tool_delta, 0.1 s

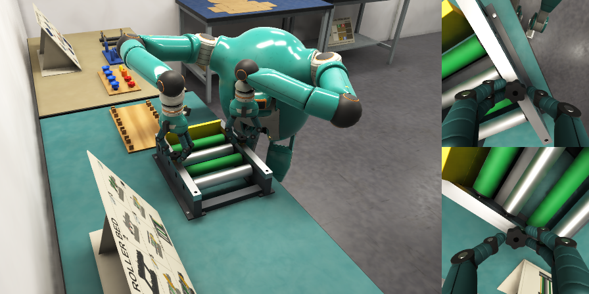R -127 654 918, -1 100 0, 90 0 -44, 32, tips 0 -25 145, 12 24 147, -12 23 147. L 84 656 1018, 0 100 0, 100 0 -8, 32, tips 0 27 145, 12 -23 147, -12 -23 146. Base. Camera 765, 1 56 83, 100 -2 0

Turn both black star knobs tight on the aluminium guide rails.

R500500500500500500510t500496500i500505500m500506500 L500500500500500500509t500504500i500494500m500494500 B500500500
